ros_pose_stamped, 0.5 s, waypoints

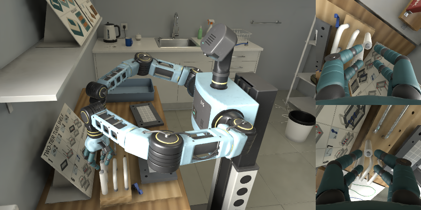R 542 -88 227, 0 0 -100, -87 -49 0, 22, tips 19 -19 131, 19 19 131, -19 19 131, -19 -19 131. L 543 92 226, 0 0 -100, 88 48 0, 21, tips 19 19 131, 19 -19 131, -19 -19 131, -19 19 131. Base. Camera 443 779 859, -16 -86 -49, -99 17 2
right_pose: {position: {x: 0.5419, y: -0.0883, z: 0.2269}, orientation: {x: 0.863, y: -0.506, z: 0.001, w: 0.002}}
right_gripper: {position: 0.0220}
right_thumb: {thumb_x: 0.0186, thumb_y: -0.0191, thumb_z: 0.1311}
right_index: {index_x: 0.0186, index_y: 0.0191, index_z: 0.1313}
right_middle: {middle_x: -0.0186, middle_y: 0.0191, middle_z: 0.1313}
right_ring: {ring_x: -0.0186, ring_y: -0.0191, ring_z: 0.1313}
left_pose: {position: {x: 0.5428, y: 0.0921, z: 0.2257}, orientation: {x: -0.510, y: -0.860, z: -0.002, w: 0.001}}
left_gripper: {position: 0.0210}
left_thumb: {thumb_x: 0.0186, thumb_y: 0.0185, thumb_z: 0.1311}
left_index: {index_x: 0.0186, index_y: -0.0186, index_z: 0.1308}
left_middle: {middle_x: -0.0186, middle_y: -0.0186, middle_z: 0.1308}
left_ring: {ring_x: -0.0186, ring_y: 0.0187, ring_z: 0.1308}
base: {forward: 0.0000, left: 0.0000, turn_left: 0.000}

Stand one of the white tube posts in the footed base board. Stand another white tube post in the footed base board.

right_pose: {position: {x: 0.5418, y: -0.0843, z: 0.1653}, orientation: {x: 0.863, y: -0.506, z: 0.001, w: 0.001}}
right_gripper: {position: 0.0107}
right_thumb: {thumb_x: 0.0186, thumb_y: -0.0131, thumb_z: 0.1312}
right_index: {index_x: 0.0186, index_y: 0.0141, index_z: 0.1313}
right_middle: {middle_x: -0.0186, middle_y: 0.0141, middle_z: 0.1313}
right_ring: {ring_x: -0.0186, ring_y: -0.0141, ring_z: 0.1313}
left_pose: {position: {x: 0.5402, y: 0.0980, z: 0.1638}, orientation: {x: -0.510, y: -0.860, z: -0.003, w: 0.001}}
left_gripper: {position: 0.0109}
left_thumb: {thumb_x: 0.0186, thumb_y: 0.0126, thumb_z: 0.1311}
left_index: {index_x: 0.0186, index_y: -0.0147, index_z: 0.1308}
left_middle: {middle_x: -0.0186, middle_y: -0.0146, middle_z: 0.1308}
left_ring: {ring_x: -0.0186, ring_y: 0.0147, ring_z: 0.1308}
base: {forward: 0.0000, left: -0.0001, turn_left: 0.000}
